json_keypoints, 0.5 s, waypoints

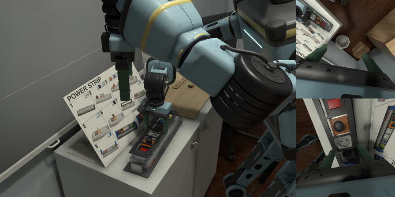R 436 -66 78, 0 0 -100, 90 -43 0, 71. L 509 263 459, 0 0 -100, 0 100 0, 110. Base. Camera 457 838 753, 1 -86 -51, -100 1 -2
{"right": {"points": [435.6, -65.9, 198.4, 394.4, -46.2, 78.4, 476.6, -85.2, 78.3]}, "left": {"points": [508.4, 263.7, 579.0, 508.7, 328.2, 458.7, 508.7, 198.2, 459.2]}, "base": [0.0, 0.0, 0.000]}

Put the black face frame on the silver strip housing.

{"right": {"points": [435.3, -66.1, 183.3, 398.8, -48.2, 63.3, 471.8, -83.6, 63.3]}, "left": {"points": [508.6, 263.2, 579.0, 508.6, 328.2, 459.0, 508.7, 198.2, 459.0]}, "base": [-0.4, -0.2, 0.000]}
